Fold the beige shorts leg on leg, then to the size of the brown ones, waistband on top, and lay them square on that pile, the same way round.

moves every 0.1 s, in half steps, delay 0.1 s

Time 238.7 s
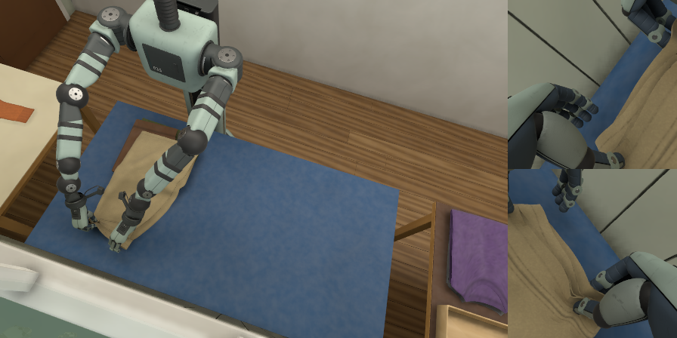C566 R371785317515599505493506400000t512532604i518543606m503543606r489539602e369703403 L400783301483598488553519583053t512493604i518428605m503428605r490428602e469699362

L502510502
L502510502
L501508504
L501508504
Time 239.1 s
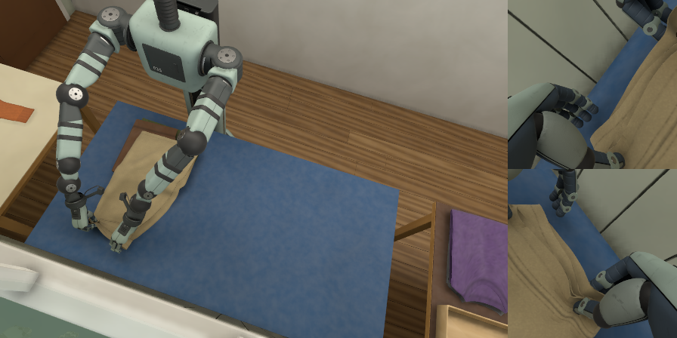C566 R371785317515599505493506400000t512532604i518543606m503543606r489539602e369703403 L400786302483598488553519583052t512493604i518428605m503428605r490428602e469701362

L502510502
L501510504
L502498502
hold
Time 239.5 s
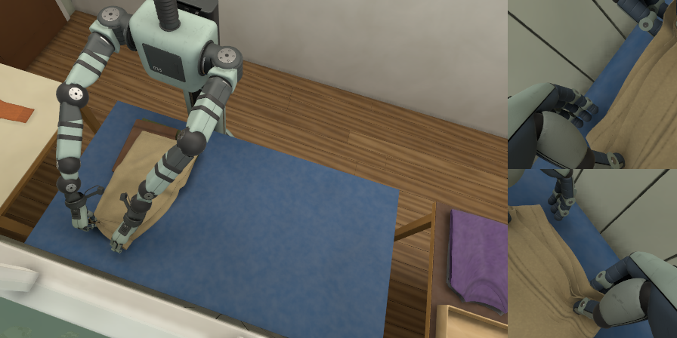C566 R371785317515599505493506400000t512532604i518543606m503543606r489539602e369703403 L400787302483598488553519583053t512493604i518428605m503428605r490428602e468703363

hold
Lt501500500
hold
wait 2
L500498500
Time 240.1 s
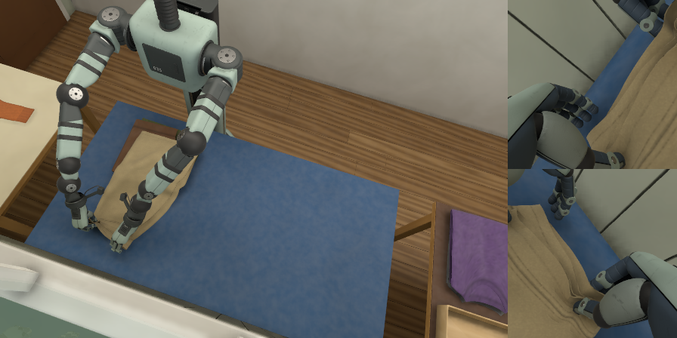C566 R371785317515599505493506400000t512532604i518543606m503543606r489539602e369703403 L400787302483598488553519583052t513493604i518428605m503428605r490428602e468703363

L500500498
L499500496498500502500
L499500494
L500500492
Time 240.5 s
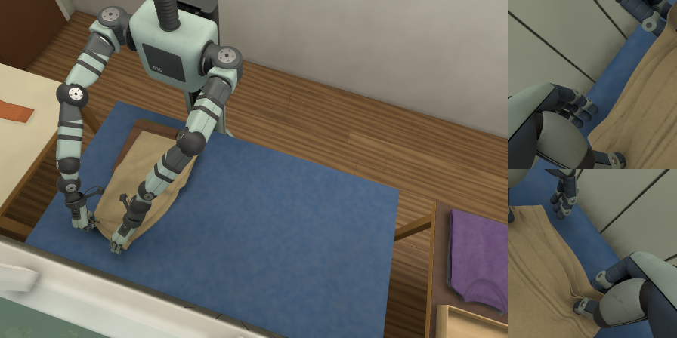C566 R371785317515599505493506400000t512532604i518543606m503543606r489539602e369703403 L400787301483598488553520583053t513494604i518428605m503428605r490428602e468703363

L500502492t499498501
L500500490498500502500
L498500489
L498502491
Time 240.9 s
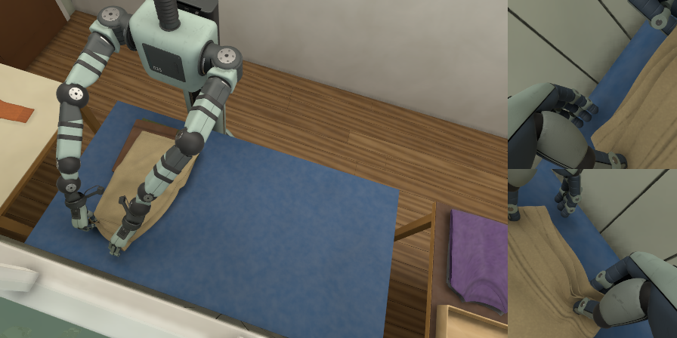C566 R371785317515599505493506400000t512532604i518543606m503543606r489539602e369703403 L399786298482598487552520583054t513495605i518428605m503428605r490428602e466705364

L498502491498500500500t499496500
L500502492
L500500492498500502500
L502500492t498495499
